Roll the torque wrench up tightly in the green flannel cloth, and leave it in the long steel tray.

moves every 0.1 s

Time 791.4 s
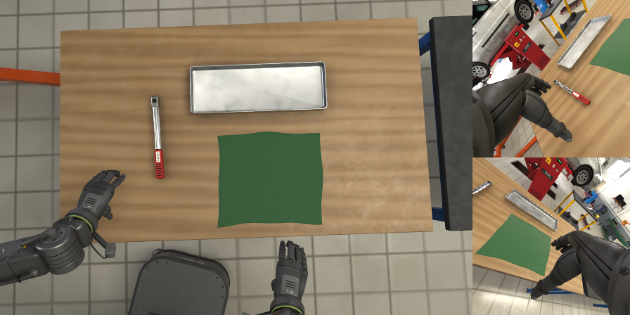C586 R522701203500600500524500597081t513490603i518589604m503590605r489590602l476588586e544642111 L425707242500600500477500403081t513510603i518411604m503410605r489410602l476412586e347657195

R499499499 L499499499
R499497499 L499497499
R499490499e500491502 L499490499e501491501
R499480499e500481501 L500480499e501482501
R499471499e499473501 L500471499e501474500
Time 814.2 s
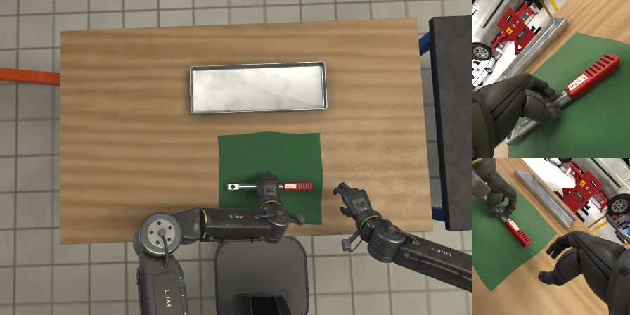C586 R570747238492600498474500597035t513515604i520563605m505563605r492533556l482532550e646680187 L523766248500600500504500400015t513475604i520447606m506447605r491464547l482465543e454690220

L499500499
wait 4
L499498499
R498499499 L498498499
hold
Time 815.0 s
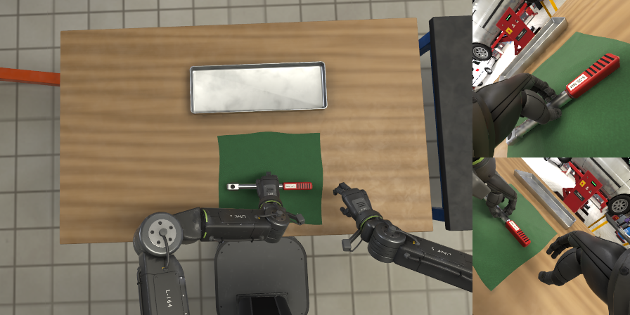C586 R570747238492600498474500597035t513515604i520563605m505563605r492533556l482532550e646680187 L523766248500600500503500400015t513475604i520447606m506447605r491464547l482465543e455689220

hold
hold
R499499498
hold
L499499499t502489497i499506499m499505499
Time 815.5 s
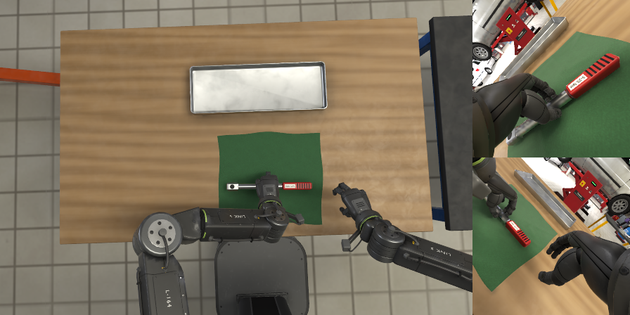C586 R570747238492600498474500597035t513515604i520563605m505563605r492533556l482532550e646680187 L522766248500600500503500400015t513475604i520447606m506447605r491464547l482465543e454689220

R499499499 Lt501496499i500502499m500502499
L499498499t500501500i500499500m500500499
L499496499t500501500m500499500
L499495499t500501500i500498500m500498500
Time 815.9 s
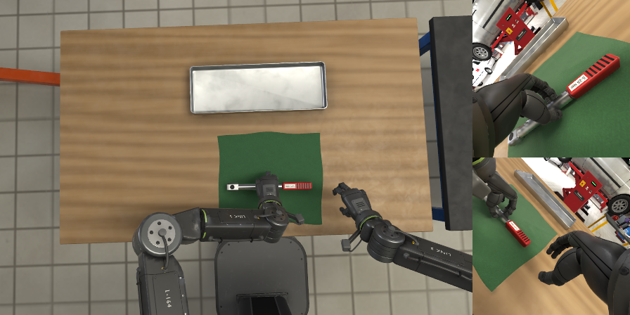C586 R570747238492600498474500597035t513515604i520563605m505563605r492533556l482532550e646680187 L522766248500600500503500400019t513477605i521446606m505445605r491464547l482465543e454689220

R497500498 L499493499t500501500i500497500m500497500
R495501497 L499489498t500504500i500494500m500495500r500500501l500500501
R491503495 L497482496t500508500i499492500m500492500r500501503l500500502e499482504
R487505492501500499500 L492477493501501500500m500494500l500501503e494473504
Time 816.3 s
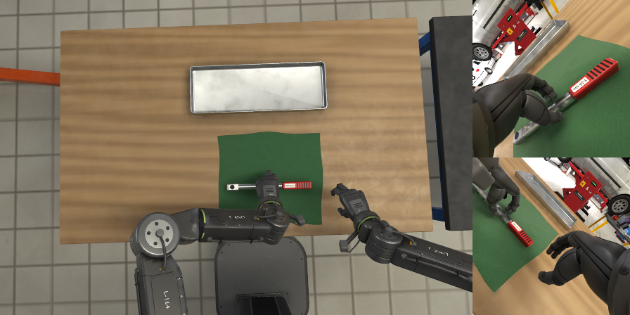C586 R569748237492600498474500597035t513515604i520563605m505563605r492533556l482532550e645681188 L522763248500600500503500400028t513481605i520440606m505440605r491464548l482465544e454687220

R481508489501500498500 L482478485500504500500t500504500i500497500m500497500r500501505l501502505e484470501
R475511486501500497500 L471484476500507500500l500501503
R470514483501500496500 L460492467500509500500r500500503l500500502
R467516481501500496500 L453498461500511500500r500500502l500500501
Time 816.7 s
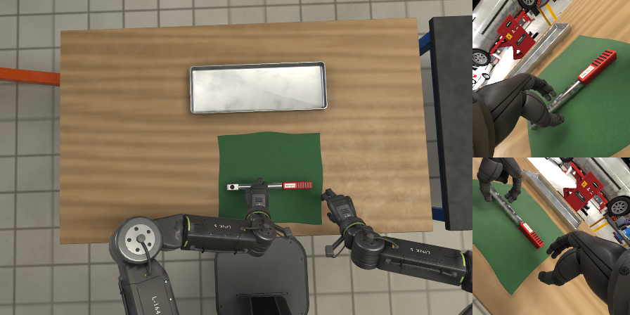C586 R560752233495600499474500597035t513515604i520563605m505563605r492533556l482532550e641686194 L513757240500600501496501400036t513485605i520437606m505437605r491465553l482467548e446679219

R467518481501500496500 L451502458499512501500l500500501
R469519483501500497500 L453506459499511501500l500500501
R475523486501500497500 L462513466499509500500r500500501l501500501
R482526489e479520513 L472519475499507500500e469514476
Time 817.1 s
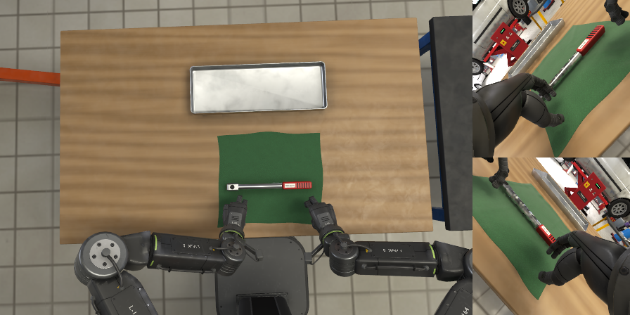C586 R551759228499600500474500597035t513515604i520563605m505563605r492533556l482532550e632694201 L498760228500600501484501401036t513485605i520437606m505437605r491466555l482467549e429679210

R490526493 L484523485e482519483
R496524497 L492523492r500501501l500500501e491522488
R499519498 L498518497e496520492
R500512499 L499512499e497516493
